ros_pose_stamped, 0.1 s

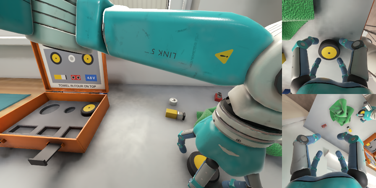R 524 -246 388, 0 0 -100, 0 100 0, 59, tips 0 -36 123, 36 0 123, 0 36 123, -36 0 123. L 276 -91 23, 2 0 -100, -59 -80 -1, 71, tips 0 42 123, 42 0 123, 0 -42 123, -42 0 123. Base. Head 12 33. Camera 165 19 258, 82 18 -55, 21 -98 0
right_pose: {position: {x: 0.5239, y: -0.2456, z: 0.3882}, orientation: {x: 0.000, y: -1.000, z: 0.000, w: 0.002}}
right_gripper: {position: 0.0594}
right_thumb: {thumb_x: 0.0000, thumb_y: -0.0365, thumb_z: 0.1231}
right_index: {index_x: 0.0363, index_y: 0.0000, index_z: 0.1231}
right_middle: {middle_x: 0.0000, middle_y: 0.0363, middle_z: 0.1231}
right_ring: {ring_x: -0.0363, ring_y: 0.0000, ring_z: 0.1231}
left_pose: {position: {x: 0.2761, y: -0.0912, z: 0.0234}, orientation: {x: -0.950, y: 0.313, z: -0.007, w: 0.002}}
left_gripper: {position: 0.0712}
left_thumb: {thumb_x: 0.0000, thumb_y: 0.0422, thumb_z: 0.1229}
left_index: {index_x: 0.0422, index_y: 0.0000, index_z: 0.1230}
left_middle: {middle_x: 0.0000, middle_y: -0.0424, middle_z: 0.1231}
left_ring: {ring_x: -0.0425, ring_y: 0.0000, ring_z: 0.1231}
base: {forward: 0.0000, left: 0.0000, turn_left: 0.000}
head: {pan: 0.216, tilt: 0.575}

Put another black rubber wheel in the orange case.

right_pose: {position: {x: 0.5240, y: -0.2455, z: 0.3882}, orientation: {x: 0.000, y: -1.000, z: 0.000, w: 0.002}}
right_gripper: {position: 0.0598}
right_thumb: {thumb_x: 0.0000, thumb_y: -0.0367, thumb_z: 0.1232}
right_index: {index_x: 0.0372, index_y: 0.0000, index_z: 0.1236}
right_middle: {middle_x: 0.0000, middle_y: 0.0372, middle_z: 0.1236}
right_ring: {ring_x: -0.0372, ring_y: 0.0000, ring_z: 0.1236}
left_pose: {position: {x: 0.2762, y: -0.0912, z: 0.0237}, orientation: {x: -0.950, y: 0.313, z: -0.007, w: 0.002}}
left_gripper: {position: 0.0634}
left_thumb: {thumb_x: 0.0000, thumb_y: 0.0377, thumb_z: 0.1229}
left_index: {index_x: 0.0377, index_y: 0.0000, index_z: 0.1230}
left_middle: {middle_x: 0.0000, middle_y: -0.0379, middle_z: 0.1231}
left_ring: {ring_x: -0.0380, ring_y: 0.0000, ring_z: 0.1231}
